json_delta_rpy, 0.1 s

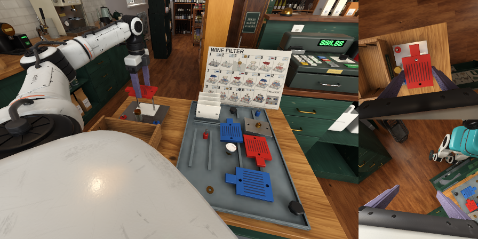R 359 -421 419, 0 0 -100, 0 100 0, 128. L 346 668 147, 0 0 -100, 76 65 0, 89. Base. Head 54 41. Camera 119 68 504, 44 61 -66, 81 -59 0

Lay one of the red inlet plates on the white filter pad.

{"left": {"position": {"x": 0.1, "y": 0.2, "z": -2.5}, "grip": 0.62}}
